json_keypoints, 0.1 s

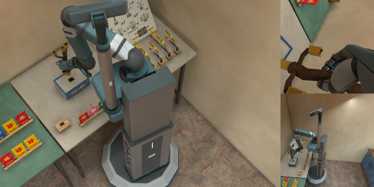R 435 251 275, 74 -11 -67, 16 99 2, 21, tips 14 28 124, 21 64 125, 4 63 125. Base. Camera -871 436 2172, 43 -22 -88, -46 -89 -1
{"arm": {"points": [346.7, 263.3, 354.8, 432.1, 230.4, 274.6, 438.6, 270.6, 275.4], "thumb": [14.3, 27.8, 124.2], "index": [20.8, 63.9, 125.3], "middle": [4.0, 63.1, 125.2]}, "base": [0.0, 0.0, 0.000]}

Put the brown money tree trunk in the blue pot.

{"arm": {"points": [346.6, 263.1, 351.4, 432.8, 237.3, 270.9, 436.9, 262.8, 271.3], "thumb": [15.7, 47.7, 118.2], "index": [20.1, 50.4, 121.0], "middle": [4.3, 57.3, 123.0]}}
